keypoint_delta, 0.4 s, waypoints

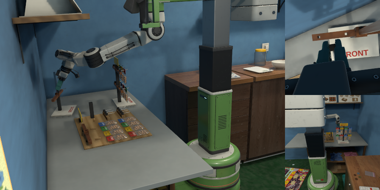R -591 463 1791, -48 88 -6, -10 1 99, 13. Base. Camera 1459, -2 29 96, 100 6 0

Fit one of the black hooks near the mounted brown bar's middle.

R477514530489496511493495501 B500500500
